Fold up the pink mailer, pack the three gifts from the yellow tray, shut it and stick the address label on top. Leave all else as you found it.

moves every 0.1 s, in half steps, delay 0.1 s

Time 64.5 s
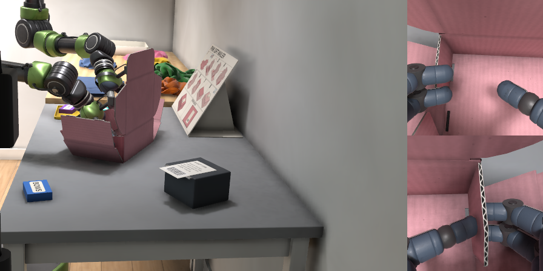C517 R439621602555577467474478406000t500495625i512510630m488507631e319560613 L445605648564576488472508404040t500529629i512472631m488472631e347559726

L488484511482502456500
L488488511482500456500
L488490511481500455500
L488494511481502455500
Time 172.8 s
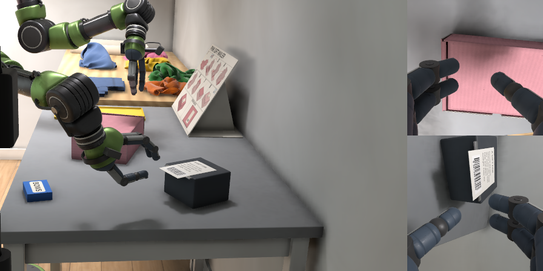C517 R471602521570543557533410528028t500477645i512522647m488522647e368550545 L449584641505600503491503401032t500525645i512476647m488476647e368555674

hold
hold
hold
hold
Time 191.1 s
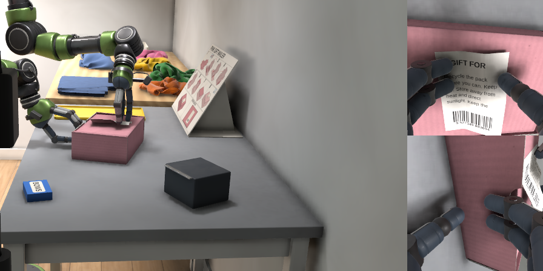C517 R407619627588547492547412496020t500480646i512518647m488518647e327559557 L442605629503599487491487401044t500532645i512470646m488471646e359558675

L497522500526502498500i500496503m500486503
L497522500521502498500i500495503
Li500494502m500487502
L499518504504500501500i500494502m500487502
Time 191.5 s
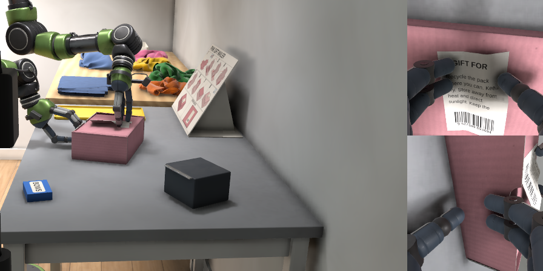C517 R407619627588547492547412496020t500480646i512518647m488518647e327559557 L442606628504600501491501400045t500532645i512471647m488469646e360557673

R500500503 Li500493502
hold
L498518506t500501501m500492502
L495518507
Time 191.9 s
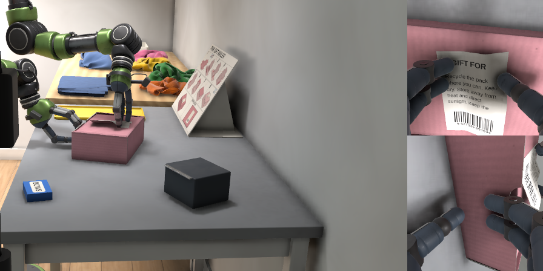C517 R407619627588547492547412496020t500480646i512518647m488518647e327559557 L442606628504600502491502400047t500532645i512470647m488465647e360557673

R502500501 L485516504i500492501m500493501
L472516505t500502501m500494501
L459516506m500495501
L451516507m500497501
L444516507m500501500
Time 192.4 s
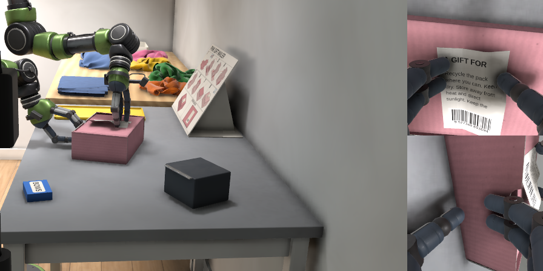C517 R408620628588547492547412496020t500480646i512518647m488518647e327559557 L439606628505600501491502400052t500532645i512465647m488461648e356558674

L442516506i500499500m500504500
L442516506m500506500
L445514505i500501500m500507500
L448514505i500501500m500508500
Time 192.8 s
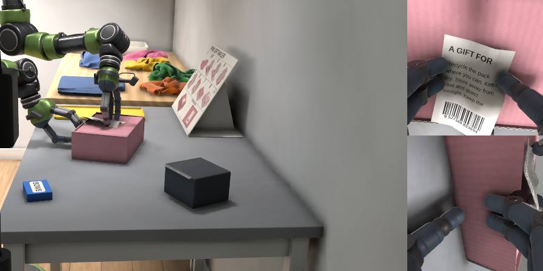C517 R408619628588547492547412496020t500480646i512518647m488518647e327559557 L431606629505600501491502400052t500532646i512465647m488462648e349559676

L452514505i500502499m500508499
L459514506t500502500i500503499m500508499
L465512505i500503499
L475512504i500502500
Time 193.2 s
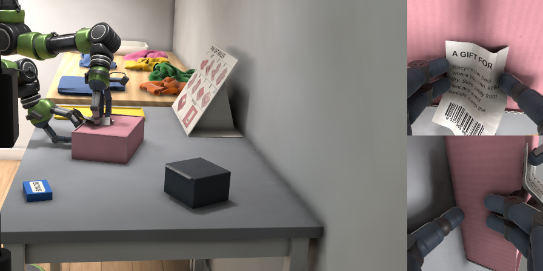C517 R408620628588547492547412496020t500480646i512518647m488518647e327559557 L425607629505600500491501400047t500533645i512467647m488470647e343560678

Lm500502500
Lt500501501
Lm500500501
Lm500499500
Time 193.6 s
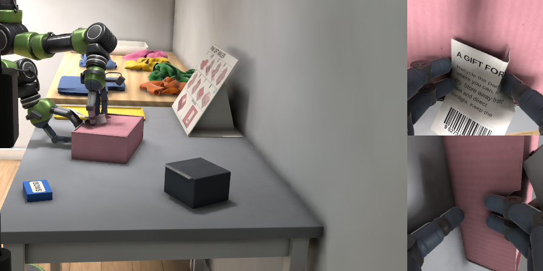C517 R407619628588547492547412496020t500480646i512518647m488518647e327559557 L423607629504600500491501400046t500533645i512468646m488472646e342560679

Li500501500
Lm500498500
hold
Lt500500501m500498500
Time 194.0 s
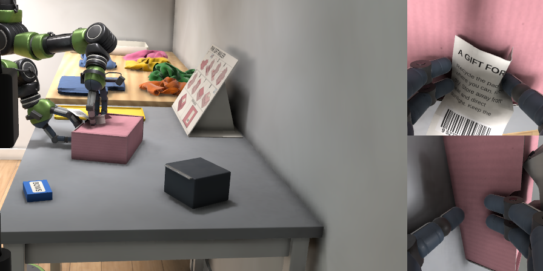C517 R407619628588547492547412496020t500480646i512518647m488518647e327559557 L423607629504600500491500400046t500533645i512468647m488471646e342560679

Lm500498500
Lm500498501
Lm500498501
hold
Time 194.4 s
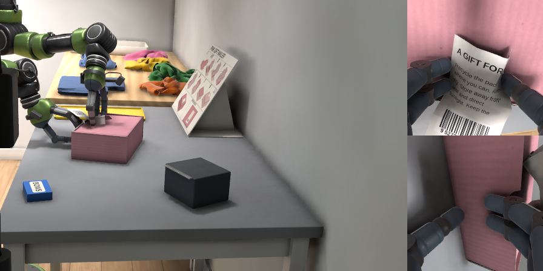C517 R407619628588547492547412496020t500480646i512518647m488518647e327559557 L423607629504600500491500400047t500532645i512468647m488469646e342560679

hold
hold
Lm500498501
hold
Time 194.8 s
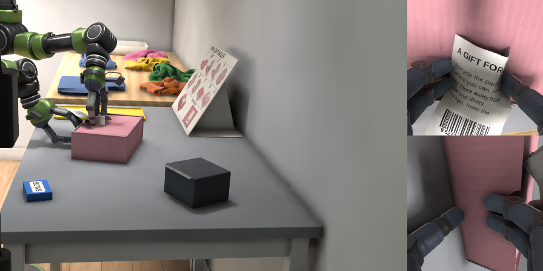C517 R407619628588547492547412496020t500480646i512518647m488518647e327559557 L423607629504600500491500400046t500532645i512469647m488469647e342560679

Ri500501500
hold
hold
L499510502m500497500
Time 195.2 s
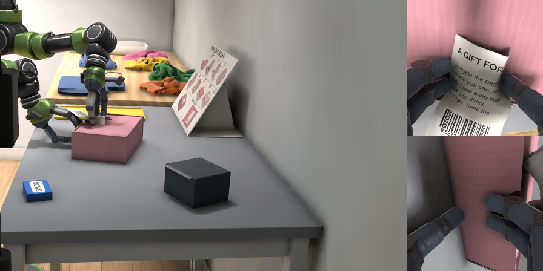C517 R407619628588547492547412496020t500480646i512518646m488518647e327559557 L423607629504600500491501400046t500532646i512469647m488469647e342560679

L504508501502498501500
L514508500502494501500
L524506500503490500500t500501501
L534506500503488500500m500498501
